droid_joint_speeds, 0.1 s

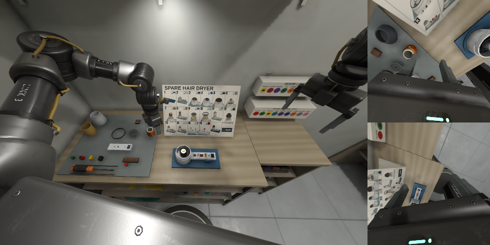R joints 141 35 -133 110 -68 34 -157, 485 -311 341, 0 0 -100, -73 -69 0, 110. L joints 103 33 -117 111 -68 4 119, 489 243 126, 0 0 -100, -73 -68 0, 58. Torso joints 747. Base. Camera 125 17 640, 64 14 -76, 21 -98 0

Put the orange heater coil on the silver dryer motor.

[0.01, 0.01, 0.00, 0.01, 0.00, 0.00, 0.00, 0.00, -0.15, 0.23, -0.20, -0.49, 0.19, 0.01, -0.70, 0.48, -0.001, 0.000, 0.000, 0.00]
